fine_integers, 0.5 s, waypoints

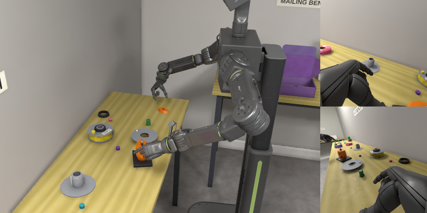R 427 -300 87, -42 59 -68, 81 58 0, 42, tips 12 2 105, 13 77 105, 5 37 62, -8 34 55, -18 33 50. L 407 352 162, 43 -63 -65, -83 -56 0, 50, tips 13 3 105, 13 -82 105, 5 -37 62, -8 -34 55, -18 -32 50. Base. Camera 200 1558 1000, 11 -88 -46, -99 -13 2
42748,-29994,8669,-10875,-21100,-4730,4229,1231,188,10459,1307,7662,10547,508,3690,6191,-820,3380,5547,-1813,3308,4954,40681,35239,16194,22408,-11914,10389,5037,1313,345,10468,1303,-8229,10513,528,-3674,6197,-809,-3397,5540,-1810,-3243,5017,0,0,0

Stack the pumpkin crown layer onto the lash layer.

42869,-29898,8624,-10880,-21098,-4708,4227,1317,203,10462,1312,7714,10547,510,3694,6180,-832,3477,5412,-1799,3308,4965,40708,35310,16161,22390,-11879,10348,4988,1313,348,10467,1297,-8234,10509,529,-3678,6187,-812,-3405,5493,-1794,-3243,5021,-421,-1181,-845
